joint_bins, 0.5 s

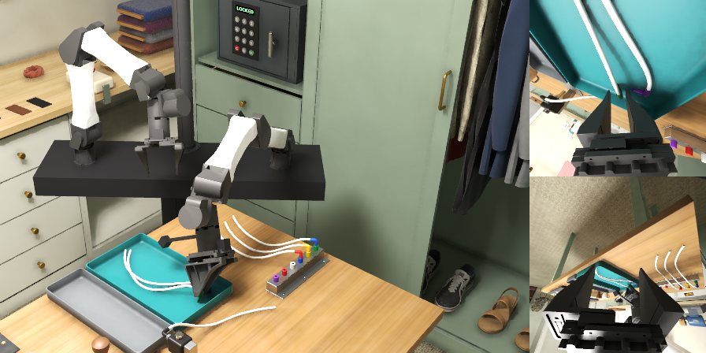R joints 59 2 112 46 114 50, 266 -33 123, 51 6 -86, -8 100 3, 75. L joints 20 63 44 42 110 79, 655 98 29, 57 15 -80, -76 48 -45, 26. Camera 1878 222 1056, -86 1 -50, 0 100 2

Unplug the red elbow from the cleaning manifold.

128 128 128 128 128 128 255 129 124 134 134 130 130 87
